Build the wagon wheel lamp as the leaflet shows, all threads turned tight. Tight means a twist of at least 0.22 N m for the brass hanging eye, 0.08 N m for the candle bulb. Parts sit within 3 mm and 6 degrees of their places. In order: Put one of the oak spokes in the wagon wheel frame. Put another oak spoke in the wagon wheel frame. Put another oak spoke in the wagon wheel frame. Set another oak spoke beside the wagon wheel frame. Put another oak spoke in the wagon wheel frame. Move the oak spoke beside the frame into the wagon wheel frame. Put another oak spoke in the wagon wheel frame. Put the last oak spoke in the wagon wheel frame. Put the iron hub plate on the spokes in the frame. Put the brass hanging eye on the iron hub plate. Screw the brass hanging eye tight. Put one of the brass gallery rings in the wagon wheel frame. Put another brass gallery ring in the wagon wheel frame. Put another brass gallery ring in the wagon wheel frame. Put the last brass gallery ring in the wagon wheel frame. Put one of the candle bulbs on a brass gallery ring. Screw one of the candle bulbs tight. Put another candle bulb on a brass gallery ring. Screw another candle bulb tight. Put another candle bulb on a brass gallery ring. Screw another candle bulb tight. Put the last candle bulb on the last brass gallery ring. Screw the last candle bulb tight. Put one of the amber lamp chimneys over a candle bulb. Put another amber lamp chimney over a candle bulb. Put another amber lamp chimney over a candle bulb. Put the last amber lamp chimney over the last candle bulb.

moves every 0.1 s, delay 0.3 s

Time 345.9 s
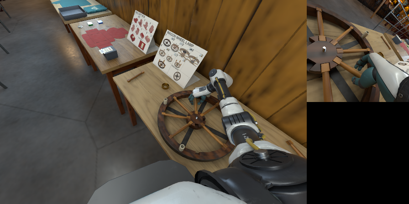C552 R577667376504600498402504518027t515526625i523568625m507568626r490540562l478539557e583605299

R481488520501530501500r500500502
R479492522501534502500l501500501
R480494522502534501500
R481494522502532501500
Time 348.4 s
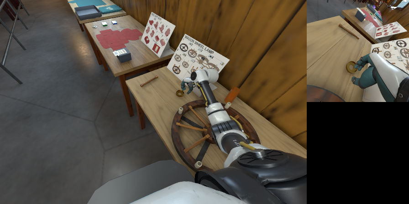C552 R562657394500600500450500586027t515526625i523568625m507568626r490540566l479539560e572613298

B545515526
R500497498 B542514524
B537512521
B532511519
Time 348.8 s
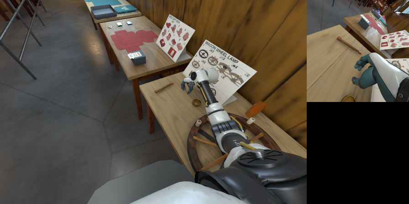C552 R562657394500600500450500586027t515526625i523568625m507568626r490540566l479539560e572613297

B527509516
B521507512
B514504508
B507502504
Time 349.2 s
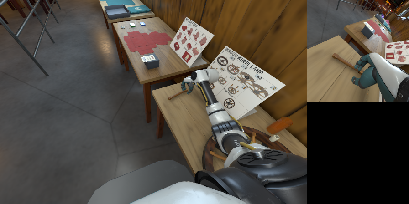C552 R563657394500600500450500586027t515526625i523568625m507568626r490540566l479539560e576613293

hold
hold
hold
hold
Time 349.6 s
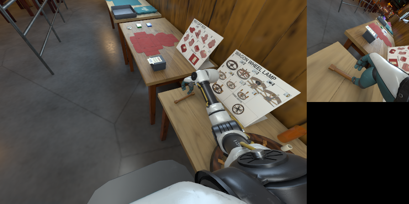C552 R563657394500600500450500586027t515526625i523568625m507568626r490540566l479539560e576613293

hold
hold
hold
hold
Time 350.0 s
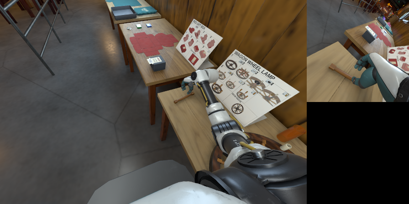C552 R562657395500600500450500586027t515526625i523568625m507568626r490540566l479539560e574613295

R500500498
R500510498
R500521498
R500528498
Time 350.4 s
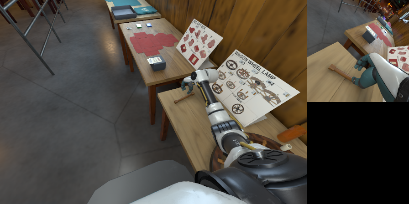C552 R562657394500600500450500586027t515526625i523568625m507568626r490540566l479539560e575613295

R500529498
R499526498
R500520499
R500510499
